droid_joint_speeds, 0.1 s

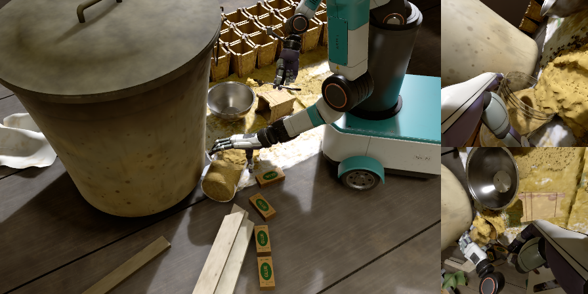R joints 21 46 -62 99 68 -18 107, 302 -42 204, 6 99 -14, 9 -14 -99, 0, tips 16 41 121, 24 53 121, 6 55 122, -8 29 64, -17 31 56. L joints 14 13 -34 59 81 43 -72, 418 207 64, 36 38 -85, -93 12 -35, 93, tips 15 24 115, 21 -117 110, 4 -120 114, -13 -120 110, -29 -115 88. Torso joints 5. Camera 181 1194 1204, 18 -66 -72, -98 -22 -4

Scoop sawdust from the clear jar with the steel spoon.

[0.02, -0.01, 0.00, -0.01, 0.01, -0.02, -0.01, 1.00, 0.000, 0.000, 0.000, 0.000, 0.000, 0.000, 0.000, 0.000, 0.000, 0.000, 0.000, 0.000, 0.000, 0.000, 0.000, 0.00, 0.00, 0.01, 0.00, 0.01, 0.00, 0.00, 0.00, 0.000, 0.000, 0.000, 0.000, 0.000, 0.000, 0.000, 0.000, 0.000, 0.000, 0.000, 0.000, 0.000, 0.000, 0.000, 0.000]
